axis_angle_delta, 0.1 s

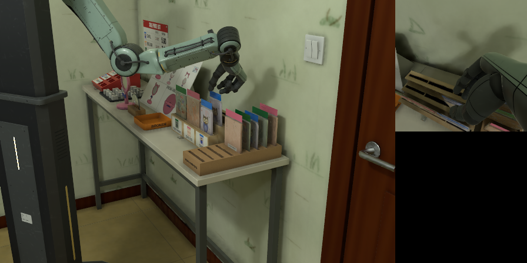R 384 -439 1079, 13 61 -78, 86 -47 -22, 23, tips 18 24 149, 29 67 149, 5 66 147, -13 49 80. Base. Camera -1077 -1073 1472, 84 42 -34, 44 -90 -1

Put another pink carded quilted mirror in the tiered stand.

position: -0.7 -0.9 1.2; rotation: 0.23 0.11 -0.97 11.9; gripper: 2.3; thumb: 0.0 0.1 0.0; index: -0.2 0.0 0.1; middle: 0.0 0.1 0.3; ring: 0.0 0.0 0.0
base: 0.0 0.0 0.0
